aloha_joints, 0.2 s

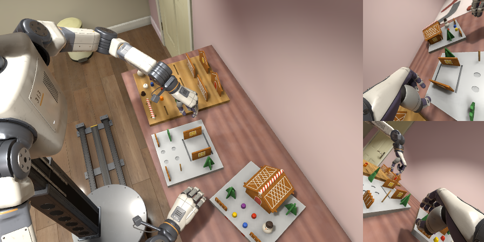R joints -3 51 -26 95 -27 25 66, 490 -228 111, 46 49 -74, 52 53 67, 30, tips 15 24 124, 21 69 126, 4 69 125, -12 70 122, -27 72 109. L joints 39 41 -60 103 37 -55 27, 544 124 127, 2 -1 -100, -86 51 -3, 13, tips 15 -27 124, 15 -67 125, 6 -43 74, -10 -40 66, -21 -40 59. Torso joints 890. Base. Camera 463 -589 1070, 4 59 -81, 98 -16 -7
[0.681, 0.714, -1.050, 1.800, 0.643, -0.960, 0.464, 0.14, 0.015, -0.027, 0.124, 0.015, -0.067, 0.125, 0.006, -0.043, 0.074, -0.010, -0.040, 0.066, -0.021, -0.040, 0.059, -0.058, 0.887, -0.460, 1.655, -0.473, 0.439, 1.160, 0.31, 0.015, 0.024, 0.124, 0.021, 0.069, 0.126, 0.004, 0.069, 0.125, -0.012, 0.070, 0.122, -0.027, 0.072, 0.109, 0.890, 0.000, 0.000, 0.000]

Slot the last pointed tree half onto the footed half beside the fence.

[0.615, 0.765, -0.993, 1.862, 0.539, -1.026, 0.637, 0.14, 0.015, -0.027, 0.124, 0.015, -0.067, 0.125, 0.006, -0.043, 0.074, -0.010, -0.041, 0.066, -0.021, -0.040, 0.059, -0.058, 0.888, -0.460, 1.655, -0.474, 0.439, 1.161, 0.31, 0.015, 0.024, 0.125, 0.021, 0.069, 0.126, 0.004, 0.069, 0.125, -0.012, 0.070, 0.122, -0.027, 0.072, 0.109, 0.890, 0.000, 0.000, 0.000]
